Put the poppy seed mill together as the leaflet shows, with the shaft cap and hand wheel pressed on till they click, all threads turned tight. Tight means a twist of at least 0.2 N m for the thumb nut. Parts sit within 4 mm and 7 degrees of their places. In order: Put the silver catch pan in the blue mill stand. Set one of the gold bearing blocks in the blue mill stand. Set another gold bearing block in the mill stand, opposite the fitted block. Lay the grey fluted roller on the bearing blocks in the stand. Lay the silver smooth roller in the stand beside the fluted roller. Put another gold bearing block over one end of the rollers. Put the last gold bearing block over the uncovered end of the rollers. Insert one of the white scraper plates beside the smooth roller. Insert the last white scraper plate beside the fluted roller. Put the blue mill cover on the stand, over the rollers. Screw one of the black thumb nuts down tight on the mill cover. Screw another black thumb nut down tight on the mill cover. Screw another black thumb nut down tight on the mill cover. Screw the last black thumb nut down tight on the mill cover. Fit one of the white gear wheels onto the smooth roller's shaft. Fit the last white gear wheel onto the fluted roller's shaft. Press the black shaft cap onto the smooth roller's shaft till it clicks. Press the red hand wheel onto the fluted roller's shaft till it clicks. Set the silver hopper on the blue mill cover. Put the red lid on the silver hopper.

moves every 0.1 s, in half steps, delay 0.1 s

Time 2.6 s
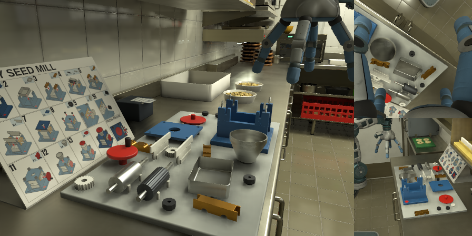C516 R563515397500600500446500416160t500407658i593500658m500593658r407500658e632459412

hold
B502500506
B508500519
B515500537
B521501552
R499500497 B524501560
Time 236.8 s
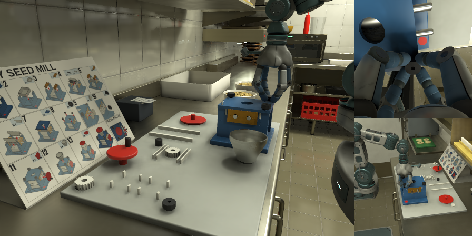C516 R574546470500600499600500502019t500481656i519500657m500519657r481500657e630459432

R500496500502566501500
R500496500503524499500
R500496500500504500500
hold
hold
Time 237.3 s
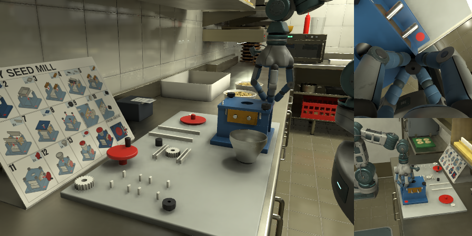C516 R574546470500600499596500472019t500481656i519500657m500519657r481500657e630459431

hold
Rt500515493m500475485
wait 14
Rt500512494i479499488m500479488r521499488
Rt500505498i492500496m500492496r508500496
Rt500499500i501500500m500501500r499500500
Rt500497500i503500500m500503500r497500500
Rt500495500i505500500m500504500r495500500
hold
hold
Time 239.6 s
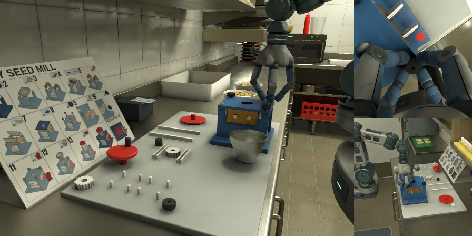C516 R574546470500600500596500472027t500477657i523500657m500523657r477500657e630459431

Rt500498500i502500500m500502500
R501500498500496500500r499500500
R501500498500458500500i501500500
R500500500500414500500
R500500500500392500500
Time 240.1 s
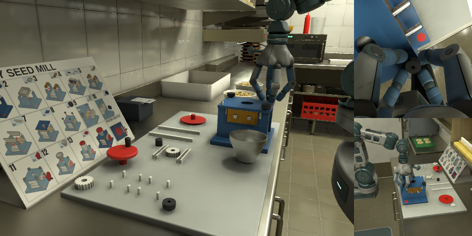C516 R574546470500600500600500503032t500474657i525500657m500525657r474500657e631459431

R500500500500388500500
R500500500500388500500
R500500500500388500500
R500500500500388500500
R500500500500388500500
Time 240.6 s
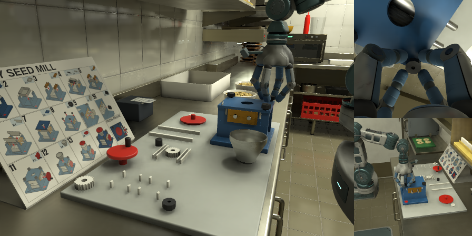C516 R574546470500600500549500587032t500474657i525500657m500525657r474500657e631459432

R500500500500386500500
R500500500500386500500
R500500500500388500500
R500500500500388500500
R500500500500388500500
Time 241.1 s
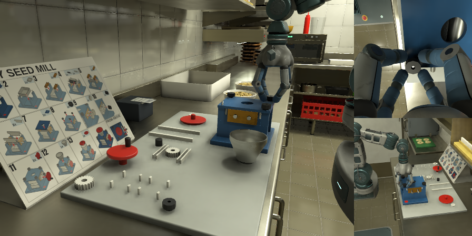C516 R574546470500600500449500586032t500474657i525500657m500525657r474500657e632458433

R500500500500388500500
R500500500500388500500
R500500500500386500500
R500500500500386500500
R500500500500388500500
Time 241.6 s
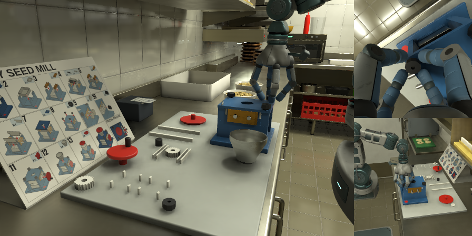C516 R574546470500600500400500499032t500474657i525500657m500525657r474500657e632458434

R500500500500388500500
R500500500501388498500
R500500500501388498500
R498500499500388500500
R500498500500386500500
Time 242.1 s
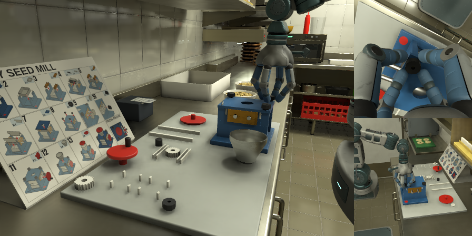C516 R574546470500600500450500413032t500474657i525500657m500525657r474500657e632458434

R500498500502386501500
R500500500500388500500
R500500500500394500500
R500500500500430500500
R500500500500472500500
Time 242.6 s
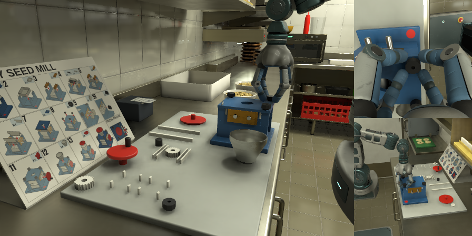C516 R574546470500600500539500408032t500474657i525500657m500525657r474500657e632458434

hold
hold
Rt500504500i496500500m500496500r505500500
hold
Rt500504500i495500500m500496500r505500500
Rt500504500i495500500m500495500r505500500
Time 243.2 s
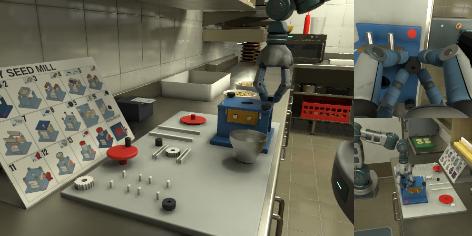C516 R574546470500600500541500409026t500478657i523500657m500523657r478500658e632458434

Rt500504500i495500500r505500500
Rt500500501i499500500m500499500r501500500
Rt500505497i490500495m500491495r510500495
Rt500512493i480500489m500481489r520500488
R500500500500504500500t500517490i473500484m500474484r527500483
R500500500500542500500m500475485r526500484
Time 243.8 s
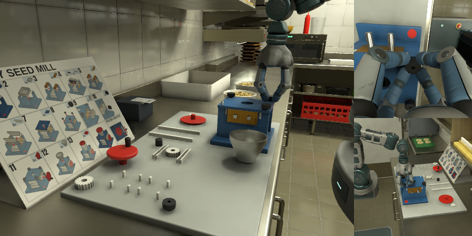C516 R574546470500600500541500409020t500481656i519500657m500519657r481500657e632458434

R500498500502584501500t500515492e505502503
R500498500502608501500m500476486r525500485
R500498500500612500500
R500498500498614499500
R500498500500614500500
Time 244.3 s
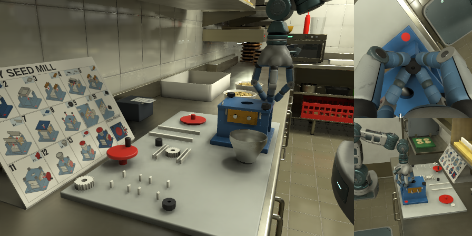C516 R574546470501600500451500413019t500481656i519500657m500519656r481500657e632459435

R500498500502612501500
R500498500500612500500
R500498500500614500500
R500498500500614500500
R500498500500612500500
